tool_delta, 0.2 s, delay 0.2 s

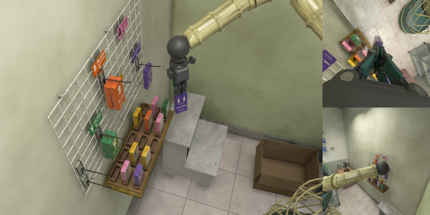R 80 983 886, 7 100 -4, 37 -6 -93, 1. Base. Camera 1301, 0 78 63, 100 0 0

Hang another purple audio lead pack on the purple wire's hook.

R502431446494504427499 B500500500
